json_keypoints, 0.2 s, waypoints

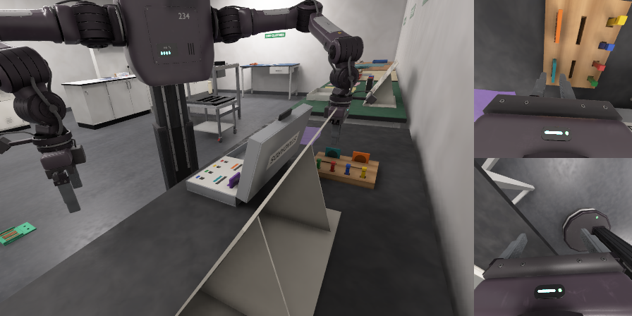R 347 -363 94, 0 0 -100, -100 0 0, 110. L 451 420 87, 0 0 -100, 48 -88 0, 26. Base. Camera 959 -244 388, -80 43 -42, 49 87 -5
{"right": {"points": [346.8, -362.4, 213.7, 412.2, -362.4, 93.8, 282.2, -362.7, 93.5]}, "left": {"points": [452.1, 419.5, 206.6, 462.5, 399.5, 86.6, 440.5, 440.0, 86.7]}, "base": [0.0, 0.0, 0.000]}

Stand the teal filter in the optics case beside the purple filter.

{"right": {"points": [347.2, -362.7, 213.8, 412.6, -362.6, 94.0, 282.6, -362.9, 93.6]}, "left": {"points": [452.1, 418.9, 198.8, 462.4, 399.0, 78.7, 440.4, 439.5, 78.9]}, "base": [0.0, -0.2, 0.000]}
